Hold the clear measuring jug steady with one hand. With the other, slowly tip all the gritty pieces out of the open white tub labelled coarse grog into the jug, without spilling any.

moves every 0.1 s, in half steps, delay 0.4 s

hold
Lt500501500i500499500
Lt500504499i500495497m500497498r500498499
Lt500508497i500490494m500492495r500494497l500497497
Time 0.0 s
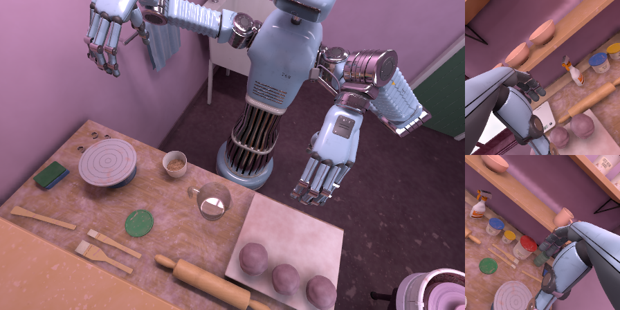C560 R446589367500600500462500408108t516523626i525655627m507655627r489656622l472656603e444601447 L554607303500600500538500592108t516477626i525345627m506345627r489344622l472344603e632602347

Lt500511494i500488492m500488493r500489494l500493493
Lt500510494i500490494m500488493r500488492l500491490
Li500495496r500491494l500492491
Ll499495494
Ll499495495
hold
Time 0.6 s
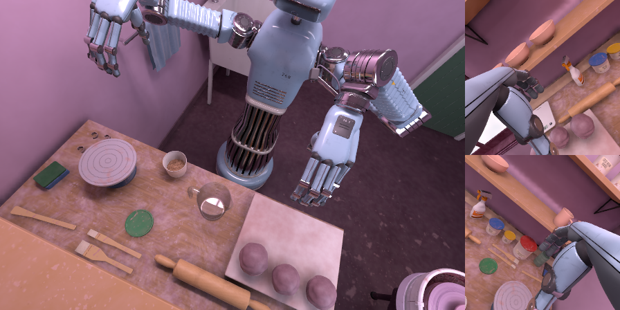C560 R446589367500600500462500408108t516523626i525655627m507655627r489656622l472656603e444601447 L554607303500600500538500592108t516488622i525333620m507335621r489336618l472340599e632602347

R501504502499500498500 L500502500501500502500
R500512503497502497500 L497506500501500504500
R498528504494504492500 L492514499502500509500
R495542504488506486500 L487524497506498513500
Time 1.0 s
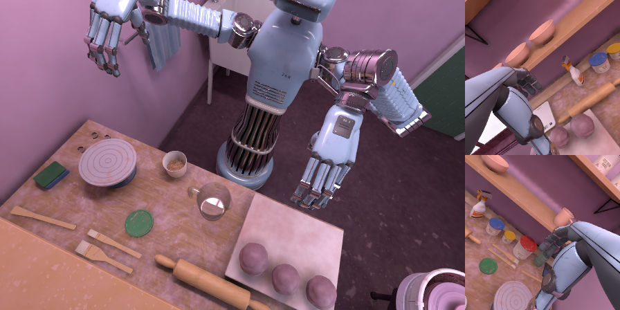C560 R446589367500600500462500408108t516523626i525655627m507655627r489656622l472656603e444601447 L554607303500600500538500592108t516489620i525330618m507330618r489329613l472334593e632602347

R495558507486510480500 L483534496507498518500
R496572508484510477500 L478542495506498523500
R498580507482510476500 L476548494509498526500
R498584507482512473500e499594543 L475552495512498529500e510528502
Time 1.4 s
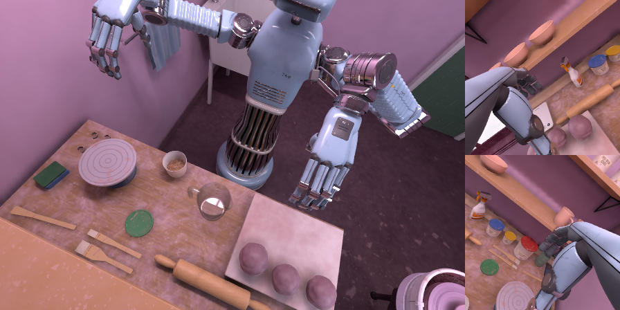C560 R446593368504600496460498408108t516523626i525655627m507655627r489656622l472656603e443605454 L552609303495600502538500593108t516489620i525330618m507330618r489329613l472333591e633605347

R495588507481512471500 L474554493510498531500e521554506
R495590507480512473500 L475556495509498532500e512570505
R495590507481514471500 L475556495510498531500e508566506
R498588507482514473500 L473556496510498531500e511560509
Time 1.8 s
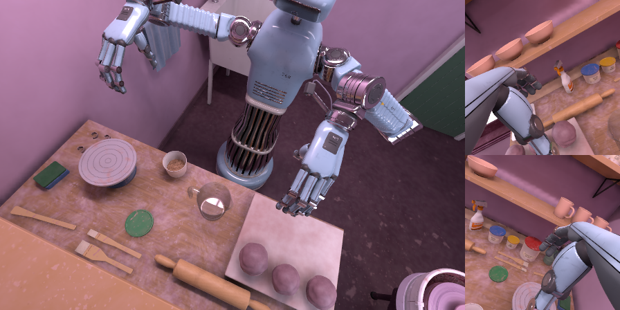C560 R446607368518597484453494412108t516523626i525655627m507655627r489656622l472656603e442615465 L547618302480598507537501593108t516489620i525330618m507330618r489329613l472333591e635612346

R500590506481512474500 L473558496510498531500
R500590503481512474500 L473558496512498529500
R503588500482512473500 L475558498512496529500
R504588502481512471500 L475558498510496531500
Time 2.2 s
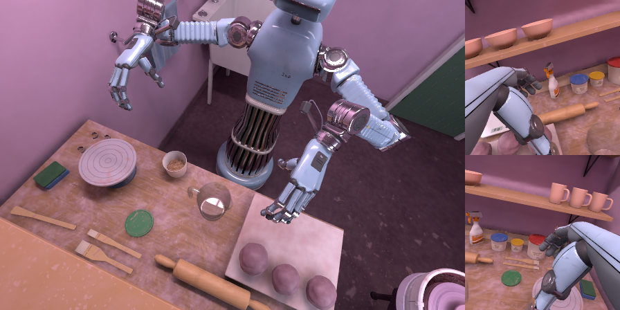C560 R446626369536587466443491418108t516523626i525655627m507655627r489656622l472656603e446642471 L540629301458589515535501594108t516489620i525330618m507330618r489329613l472333591e638625348

R504590499480512473500 L476560499510498531500
R507590496481512474500 L474560501510498531500
R509588495481512474500 L476560502512496529500
R509588492481514474500 L478558502510496528500
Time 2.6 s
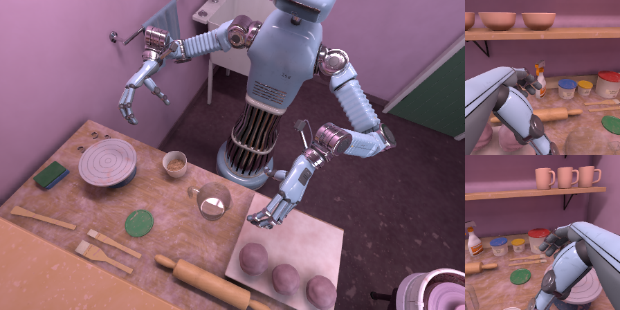C560 R446647369550569448433492426108t516523626i525655627m507655627r489656622l472656603e462671479 L532643300436574522533501594108t516489620i525330618m507330618r489329613l472333591e639644352

R512578490482512476500 L481552503509498526500
R514564488486508480500 L484542503507498520500
R511548488491506486500 L487532503506498513500
R508532491 L490522503502500506500
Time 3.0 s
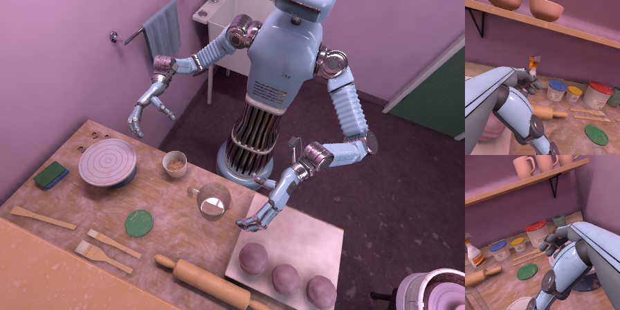C560 R448664367556551435426495433108t516523626i525655627m507655627r489656622l472656603e477684481 L526654300422557525531500595108t516489620i525330618m507330618r489329613l472333591e638656357

R506518495 L494514502
R502506499500500500500
hold
hold
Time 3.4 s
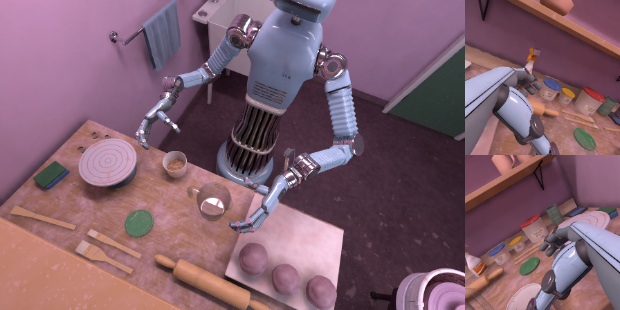C560 R450678364557535426421500439108t516523626i525655627m507655627r489656622l472656603e492692481 L522663301414543527530500595108t516489620i525330618m507330618r489329613l472333591e635667363

R503504495 L496506501
R508512491 L490516503
R514524483 L481534505
R519532473 L472546508
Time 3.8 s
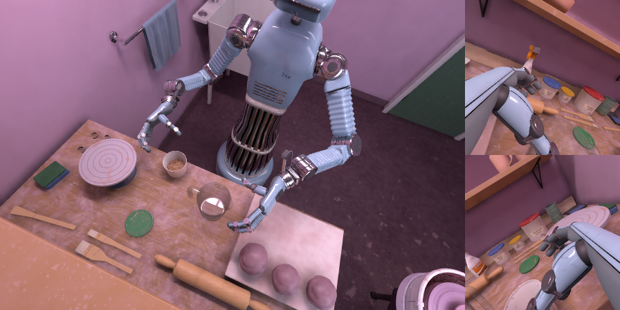C560 R451680364557534426421500439108t516523626i525655627m507655627r489656622l472656603e493693480 L521665301414542527530500595108t516489620i525330618m507330618r489329613l472333591e634668363

R526542465 L465558511
R529548463 L459564513
R527544467 L462556514
R522534474 L468546511
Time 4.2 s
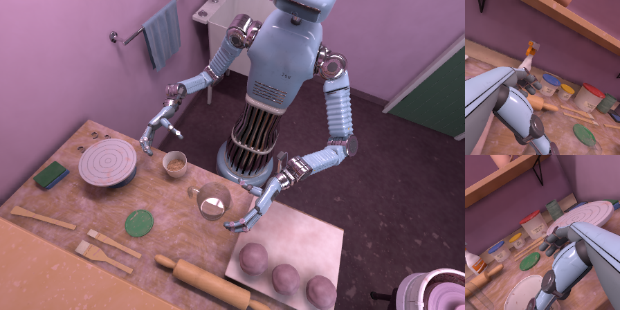C560 R453684361557534426421500439108t516523626i525655627m507655627r489656622l472656603e495694479 L518671302414542527530500595108t516489620i525330618m507330618r489329613l472333591e632670364

R516526479 L474536509
R514520483t500505500i500494500m500494500r500494500l500497503 L478526508t500494503i500506504m500507504r500507504l500504505
R512516487t500509502i500488500m500488500r500488500l500491503 L482518507t500488506i500512508m500513508r500513508l500509510
R508512491t500510501i500489500m500489500r500489500 L488514505t500487506m500512508r500512507
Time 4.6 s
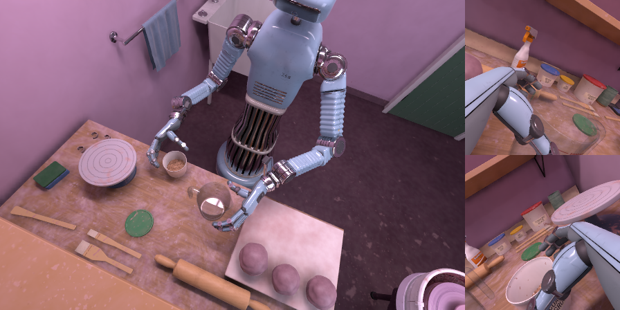C560 R459694353557534426421500439108t516523626i525655627m507655627r489656622l472656603e500697473 L510683305414542527530500595108t516489620i525330618m507330618r489329613l472333591e624678368

R503506495t500506501i500501500m500501500r500496500l500496500 L494508502t500494503i500510506m500510505r500505503l501508508
Rt500505502i500498501m500499501r500498500l500499499 Lt500503498i500497498m500497497l500501501
Rt500503499i500497500m500497500 Lt500503498i500497498m500496497
Rt500502501i500498500m500498500r500497500l500497500 Lt500498500i499500499m500497498
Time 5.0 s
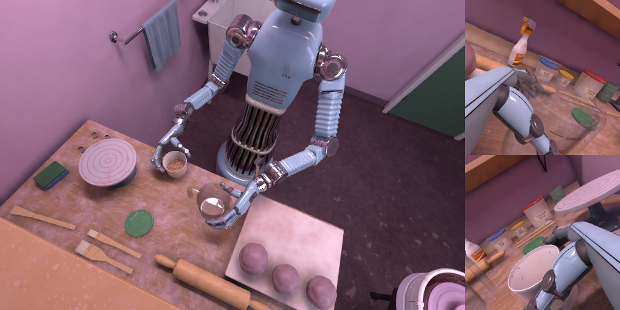C560 R462698349557534426421500439097t516531628i525644627m506644627r489645622l472647607e503698470 L505689306414542527530500595108t516479626i525340625m507341625r489340620l472341599e618681371

Rt500502500i500499501m500499500r500497500l500497500 Lt500492504i499506503m500504502r500504502l500502502
Rt500507501i500495501r500499500
Rt500506500i500493501m500497500r500498500 Li500504502
Rt500506501m500497500l500499500 Lt500496500i500504502m500503501r500503500l500502502
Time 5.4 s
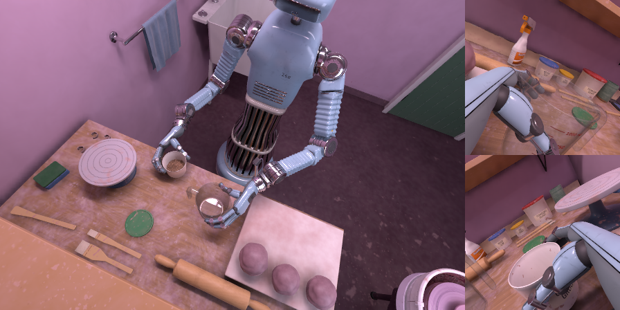C560 R462699349557534426421500439095t516533628i525645627m506644627r489643622l472645606e503698470 L505690306414542527530500595108t516480624i525340624m507340624r489341621l472342601e618681371

Li500504502m500503501
Li500504502r500502500
Rt500506501 Lt500491500i500510502m500508502r500508500l501504502
Ri499493501r500498501 Ll501506502
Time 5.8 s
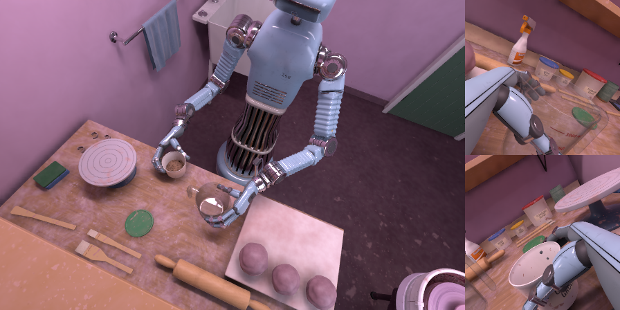C560 R462699349557534426421500439094t516534628i525645628m506644627r489642622l472643606e503698470 L505690306414542527530500595108t516473628i524345627m506344626r489346622l472344603e618681371

R500496500 Lt500492500l500505501
R500488500 Lr500502501
R500476500
R502456496
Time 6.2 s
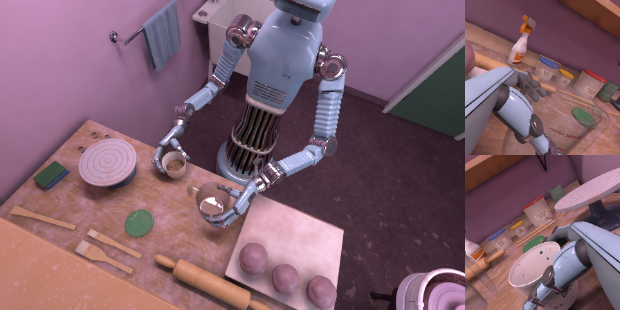C560 R462699349557534426421500439092t516535629i525644628m506644627r489642622l472642606e503698470 L505690306414542527530500595106t516470627i525348627m506349627r489352622l473350607e618681371

R503436487501500502500
R504420471503496510500
R505412456504492520500
R509422448505490527500
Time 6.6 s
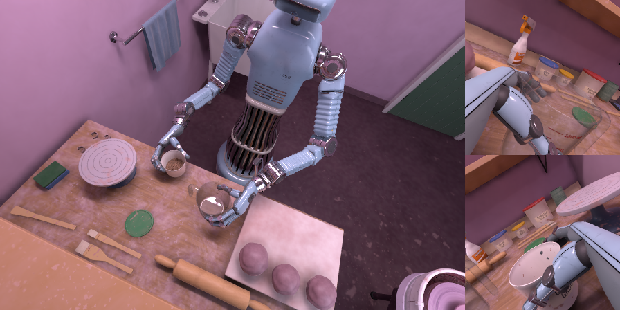C560 R462693348557534426421500439092t516535629i524644627m506644627r489642623l472642606e503698468 L505690306414542527530500595105t516470627i525348627m506349627r489352622l472352606e618681371

R512436446506490532500
R513450444506488535500
R518460443504488536500
R520468446504490536500
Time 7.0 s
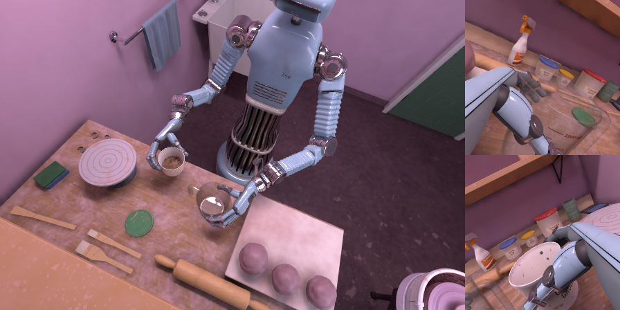C560 R463676340556544430425492435092t516535629i524644627m506644627r489642623l472642606e496697456 L505690306414543527530500595105t516470627i525348627m506349627r489352622l472352606e618681371

R523472447503490534500
R526476447501490536500
R528478450501490536500
R534480453501492536500
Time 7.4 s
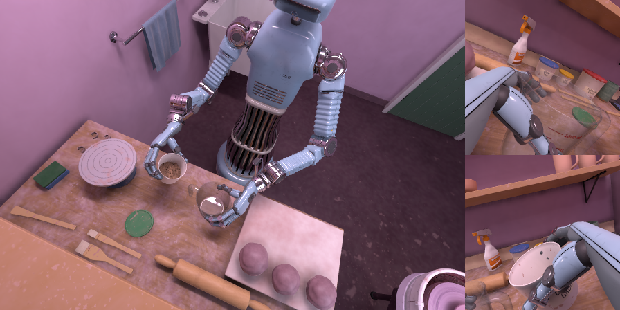C560 R467668327547561437435475428092t516535629i524644627m506643627r489642623l472642606e487692445 L505690306414543527530500595105t516470627i525348627m506349627r489352622l472352606e618681371

R536484456501492536500 Lt501491501i499506501m500504500r500501500
R542486460501494536500
R541488465500494534500
R542490475499496530500
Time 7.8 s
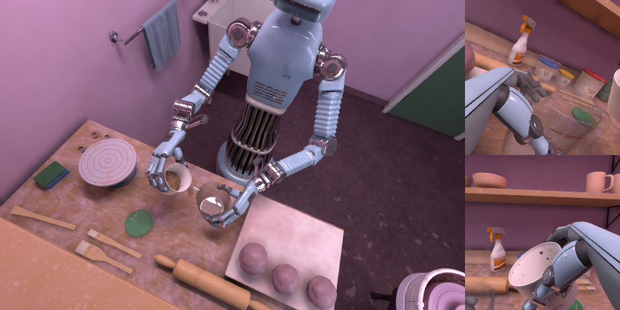C560 R472664316533574441450461423092t516535629i524644627m506643627r489642623l472642606e483687435 L505690306414543527530500595105t516470627i525348627m506349627r489352622l472352606e618681371

R537492485498498525500
R527494495499498517500
R516496500501498510500
R508498501
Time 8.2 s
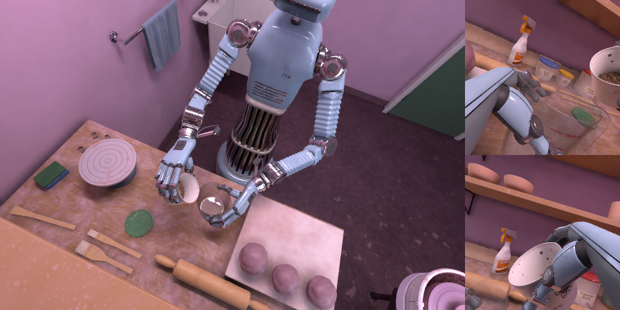C560 R480662308515580442465450421092t516535629i524644627m506643628r489642623l472642606e484685428 L505690306414543527530500595105t516470627i525348626m506349627r489352622l472352606e618681371

hold
hold
hold
hold
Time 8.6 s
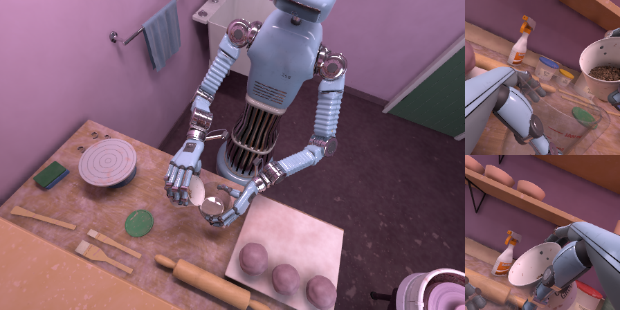C560 R484661307508581442470447421092t516535629i524644627m506643628r489642623l472642606e485685427 L505690306414543527530500595105t516470627i524348626m506349627r489352622l472352606e618681371

hold
hold
hold
hold
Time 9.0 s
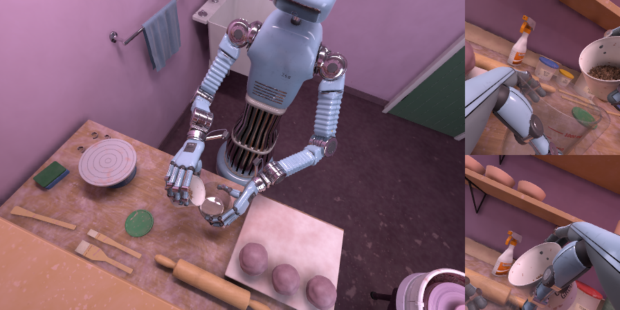C560 R484661307509581442470447421092t516535629i524644627m506643628r489642623l472642606e485685427 L505690306414543527530500595105t516470627i524348626m506349627r489352622l472352606e618681371

hold
hold
R503498500500500506500
R504498502501500510500
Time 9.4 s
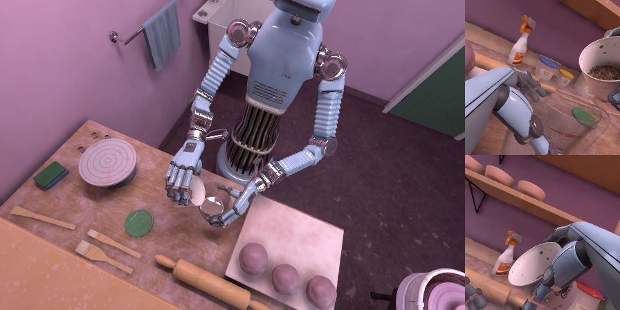C560 R484661307509581442470447421092t516535629i524644627m506643628r489642623l472642606e485685427 L505690306414543527530500595105t516470627i524348626m506349627r489352622l472352606e618681371

R507498502499500514500
R511498501500500518500
R513498500501500523500
R511496501499500524500
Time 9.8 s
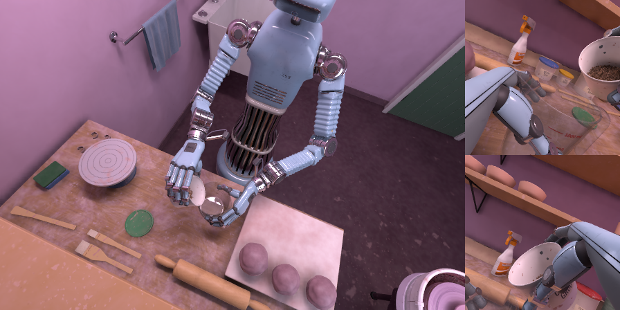C560 R485661307506582442472446421092t516535629i524644627m506643628r489642623l472642606e485685427 L505690306414543527530500595105t516470627i524348626m506349627r489352622l472352606e618681371

R511498501499500524500
R511500501501500523500
R513500500500500521500
R511500501500500521500i501493502r500500499
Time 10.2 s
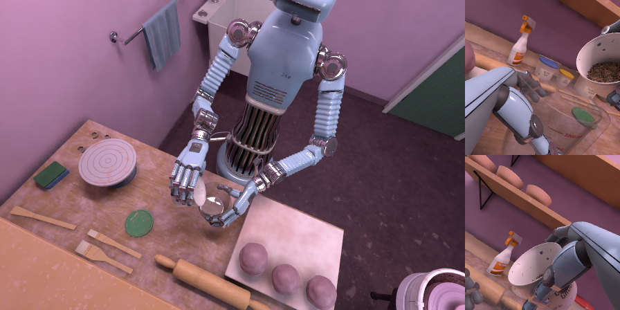C560 R486661307494581442480442421092t516535629i524644627m506643628r489642623l472642606e485685427 L505690306414542527530500595105t516470627i524348626m506349627r489352622l472352606e618681371

R513500503500500518500
R511498501499500517500
R508498501500500516500r500498501
R508500501500500516500
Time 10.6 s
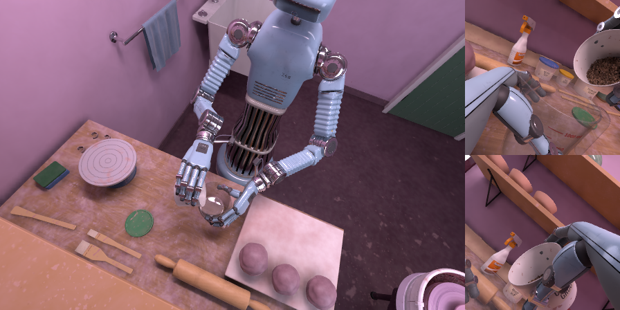C560 R488661307478579442491439421092t516535629i525644627m506643628r489641623l472642606e485685427 L505690306414543527530500595105t516470627i524348626m506349627r489352622l472352606e618681371

R508498501499500514500
R508498501500500513500
R508498501500498513500
R507496502500500513500
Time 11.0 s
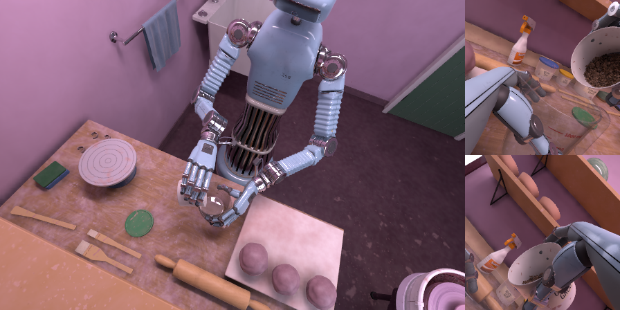C560 R490661307468575442499439421092t516535629i526644628m507643628r489641623l472642606e485685427 L505690306414543527530500595105t516470627i524348626m506349627r489352622l472352606e618681371

R507496502500500513500
R508498501499500511500
R508498501499500511500
R508498501500500513500
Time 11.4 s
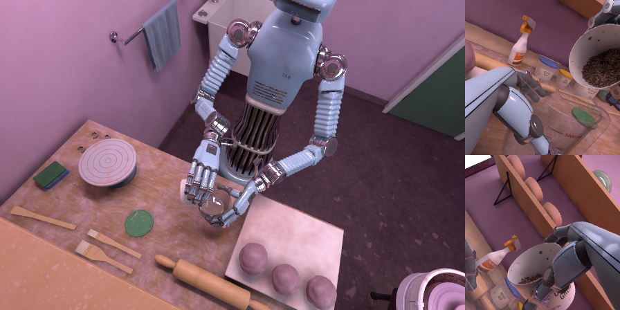C560 R491660307462572442505439421092t516535629i526644628m507643628r489641623l472642606e485685427 L505690306414543527530500595105t516470627i524348626m506349627r489352622l472352606e618681371

R508498501500500513500
R507498502500500513500
R507498502500500513500
R506498500500500513500
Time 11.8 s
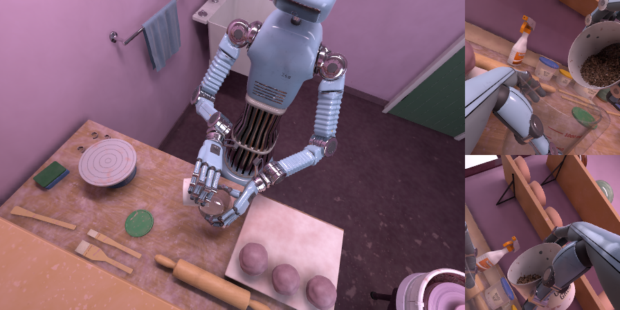C560 R493660307455568442511439421092t516535629i526644628m507643628r489641623l472642606e485685427 L505690306414543527530500595105t516470627i524348626m506349627r489352622l472352606e618681371

R507498499499500514500
R508498501499500514500t501506501i499493502
R507500502500500513500
R507500502499500511500
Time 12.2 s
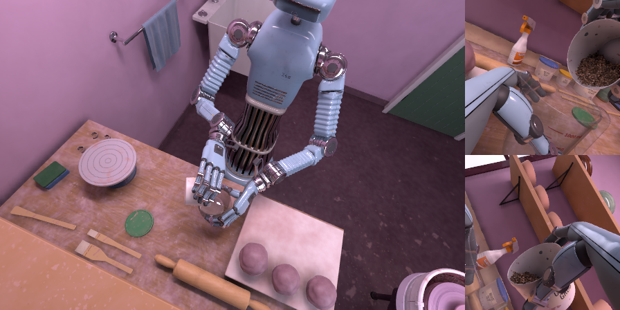C560 R494659307448563442517441421092t516535629i526644628m507643628r489641623l472642606e485685427 L505690306414543527530500595105t516470627i524348626m506349627r489352622l472352606e618681371

R507498499499500511500
R508500501500498513500
R507498502500498513500
R507498502500500513500
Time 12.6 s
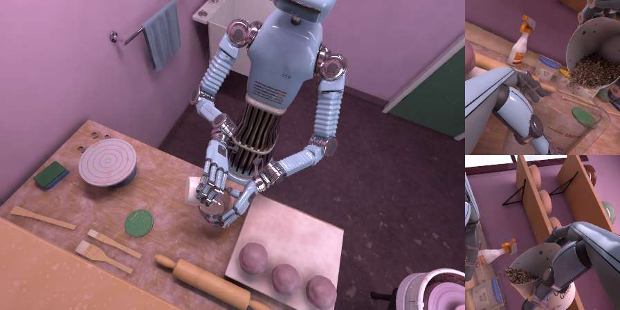C560 R495659307443558442522442421091t517536629i525644628m507643628r489641623l472642606e485685427 L505690306414543527530500595105t516470627i524348626m506349627r489352622l472352606e618681371

R508500501500500513500
R507502499500500513500
R506500500500500513500
R507500502499500514500
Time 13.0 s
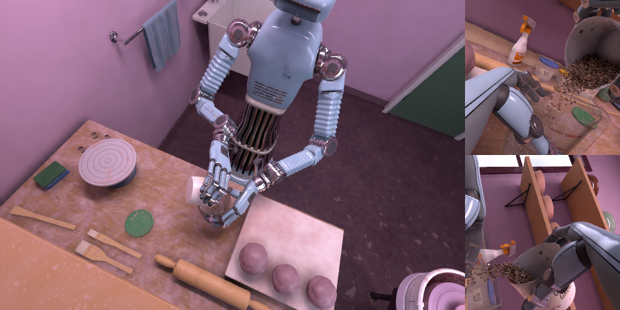C560 R496659307437551441528445421091t517536630i525644628m506643628r488640623l472642606e484684427 L505690306414543527530500595105t516470627i524348626m506349627r489352622l472352606e618681371

R508502501499500514500
R508502501500500516500
R508502501500500516500
R508502501500500516500
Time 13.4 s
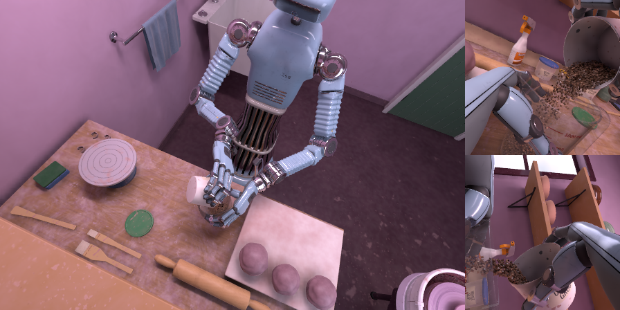C560 R497659307433545442533448421091t517536630i525644628m506643628r488641623l472642606e484684427 L505690306414543527530500595105t516470627i524348626m506349627r489352622l472352606e618681371

R508502501500500513500
R506502500501500510500
hold
hold
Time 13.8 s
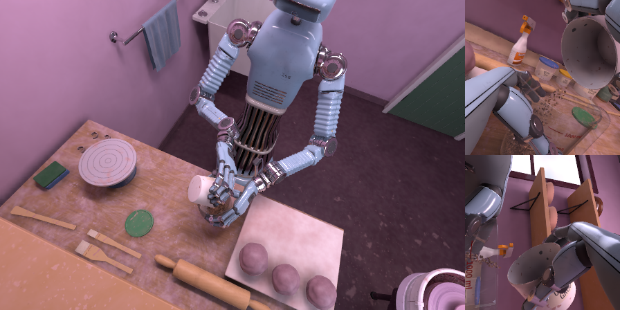C560 R499659307428537441539452422091t517536630i525644628m506643628r488641623l472642606e484684427 L505690306414543527530500595105t516470627i524348626m506349627r489352622l472352606e618681371

hold
hold
hold
hold
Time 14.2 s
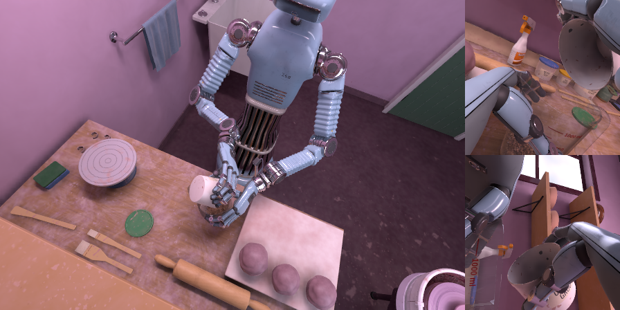C560 R500659307426533441542455421091t517536630i525644628m506643628r488641623l472642606e484684427 L505690306414543527530500595105t516470627i524348626m506349627r489352622l472352606e618681371

hold
R500498500498500501500
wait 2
R498498501500500494500
R496498501501500489500
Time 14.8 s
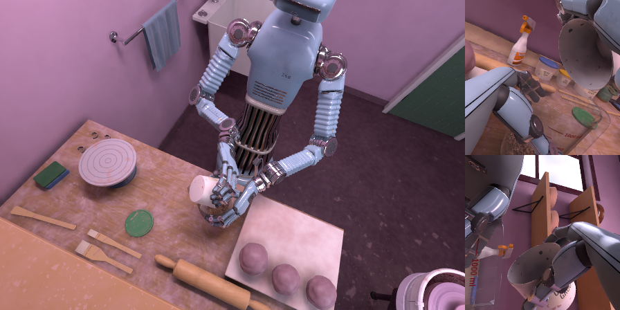C560 R500659307426532441542454422091t517536630i525644628m506643628r488641623l472642606e484684427 L505690306414543527530500595105t516470627i524348626m506349627r489352622l472352606e618681371

R491496502500500484500
R488494502499500477500t499505501i499493501m500497501r501500499e497498500
R484494500500500472500e499496498
R482494500501500467500
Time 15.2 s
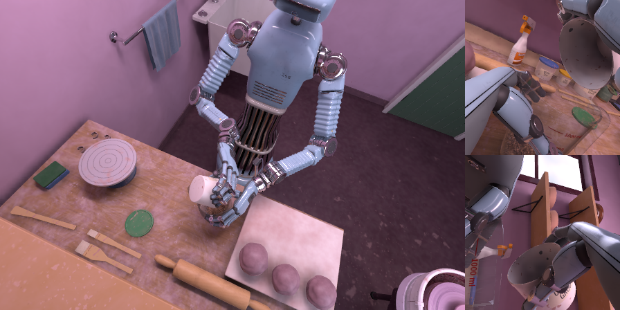C560 R500659307427534441541453422091t517536630i525644628m506643628r488641623l472642606e484684427 L505690306414543527530500595105t516470627i524348626m506349627r489352622l472352606e618681371

R483496501502500465500t500504500r500498501
R483498501499500464500
R482498500499500464500
R482500500500500463500
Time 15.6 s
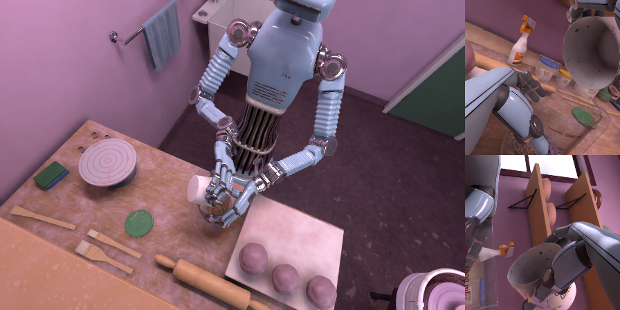C560 R497659307434548441531447422089t516537630i525643628m506642628r489641622l472642606e484684427 L505690306414543527530500595105t516470627i524348626m506349627r489352622l472352606e618681371

R480500501502502465500
R478502502500502466500
R479502500499500464500
R479502500499500464500 Lt500491501i500505502r501502501
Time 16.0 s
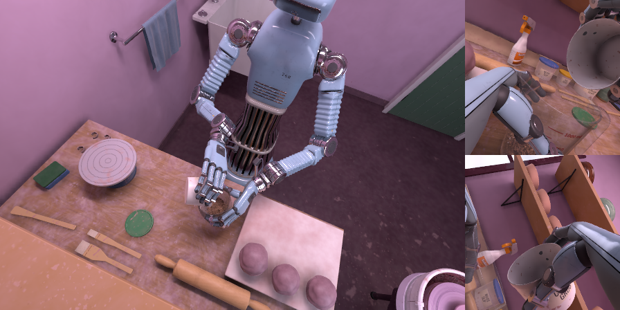C560 R493659307450564441515440421091t516535629i525643628m506643628r489640623l472642606e485685427 L505690306414543527530500595105t516470627i524348626m506349627r489352622l472352606e618681371

R480500501500500466500
R480498501502500465500
R480496501502500465500
R483498501499500464500m500498500r499500500
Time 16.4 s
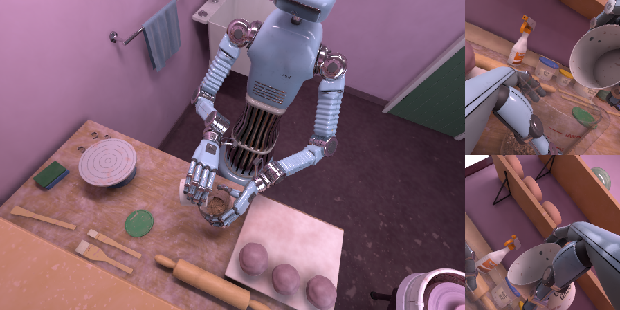C560 R490661307470576442498438421092t516535629i525643628m506643628r489640623l472642606e486685428 L505690306414543527530500595105t516470627i524348626m506349627r489352622l472352606e618681371

R484502500499502464500
R478504502500502466500
R464504507500502466500
R453506516500502466500e479496518
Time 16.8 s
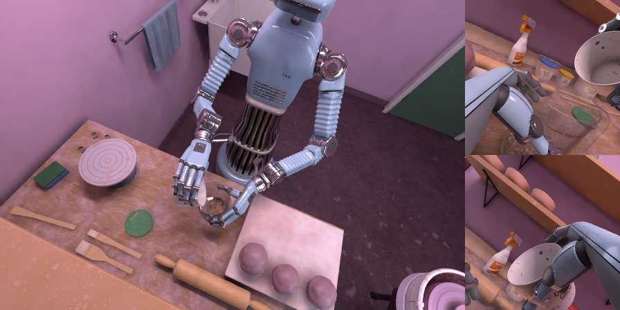C560 R486661307492581442481442421092t516535629i525643628m506643628r489640623l472642606e486685427 L505690306414543527530500595105t516470627i525347627m506349627r489352622l472352606e618681371

R452508527500504466500
R456508534499506464500
R461510541499508464500
R465512545497508466500
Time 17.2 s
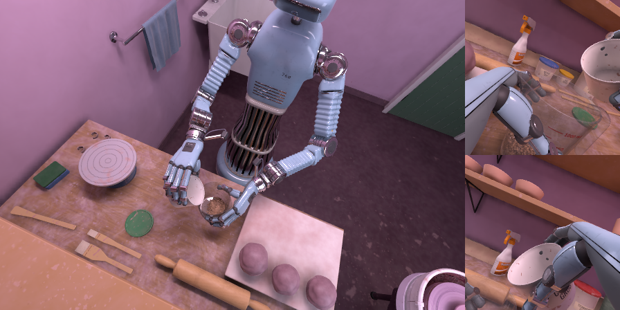C560 R481662308514580442465449421092t516535629i525644628m506643628r488640623l472642606e484685429 L505690306414542527530500595105t516470627i525347627m507349627r489352622l472352606e618681371

R470516549497508466500
R472518550499508467500
R474520550499510467500
R478524552497510466500
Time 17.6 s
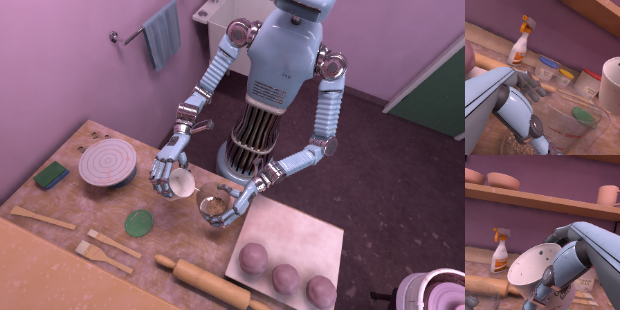C560 R472664316533573440449461424092t516535629i525644628m506643628r488640623l472642606e484688437 L505690306414542527530500595105t516470627i525347627m507349627r489352622l472352606e618681371

R481530555494510465500
R484534555494512465500
R485540554496512467500i499493501r501499500
R488552554494510468500
